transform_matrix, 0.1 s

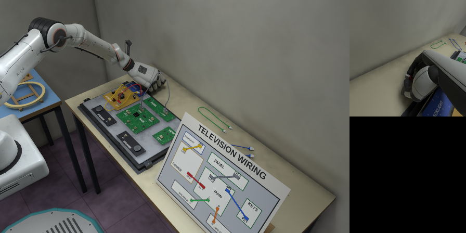R 849 239 0, 36 21 -91, 52 -86 0, 7, tips 24 46 155, 25 87 157, 8 62 105, -14 57 93, -30 56 85. Base. Camera 105 -854 967, 47 58 -67, 78 -63 0
matrix: 0.777 0.519 0.356 0.849 0.472 -0.855 0.215 0.239 0.416 0.001 -0.910 0.000; gripper: 0.007; thumb: 0.024 0.046 0.155; index: 0.025 0.087 0.157; middle: 0.008 0.062 0.105; ring: -0.014 0.057 0.093; little: -0.030 0.056 0.085
base: 0.000 0.000 0.000

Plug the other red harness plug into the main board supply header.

matrix: 0.703 0.591 0.395 0.848 0.516 -0.807 0.288 0.239 0.489 0.002 -0.872 0.001; index: 0.025 0.086 0.157; middle: 0.008 0.062 0.106; little: -0.030 0.056 0.084
